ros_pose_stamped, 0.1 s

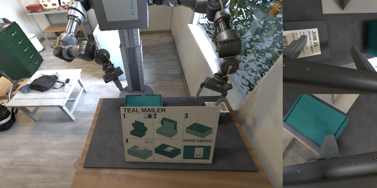R 573 4 188, 44 43 -79, 70 -72 0, 0. L 643 485 145, 29 -31 -91, -32 -92 22, 104. Base. Camera 1108 172 731, -67 -7 -74, -2 100 -7
right_pose: {position: {x: 0.5733, y: 0.0039, z: 0.1876}, orientation: {x: -0.876, y: -0.354, z: -0.302, w: 0.123}}
right_gripper: {position: 0.0000}
left_pose: {position: {x: 0.6432, y: 0.4848, z: 0.1448}, orientation: {x: 0.965, y: -0.144, z: 0.168, w: 0.138}}
left_gripper: {position: 0.1040}
base: {forward: 0.0000, left: 0.0000, turn_left: 0.000}

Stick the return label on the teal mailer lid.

right_pose: {position: {x: 0.5736, y: 0.0037, z: 0.1873}, orientation: {x: -0.876, y: -0.354, z: -0.302, w: 0.123}}
right_gripper: {position: 0.0035}
left_pose: {position: {x: 0.6420, y: 0.5331, z: 0.1426}, orientation: {x: 0.979, y: -0.064, z: 0.148, w: 0.126}}
